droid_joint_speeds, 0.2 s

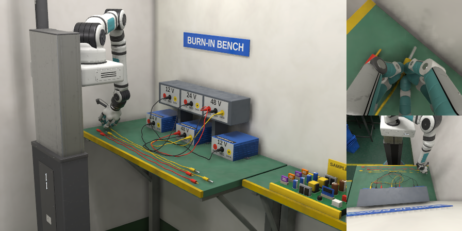R joints -41 75 96 -61 -35 120, 397 456 35, -2 64 -77, 96 -20 -20, 9, tips 0 -13 145, 10 -4 145, 7 9 145, -6 12 146, -12 -6 145. Torso joints 902. Base. Camera -895 -1759 752, 60 76 -25, 78 -62 1

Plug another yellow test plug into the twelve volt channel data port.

[0.00, -0.19, 0.16, -0.04, 0.01, 0.04, 1.00, 0.000, 0.000, 0.000, 0.000, 0.000, 0.000, 0.000, 0.000, 0.000, 0.000, 0.000, 0.000, 0.000, 0.000, 0.000, 0.000, 0.000, 0.000, 0.00]
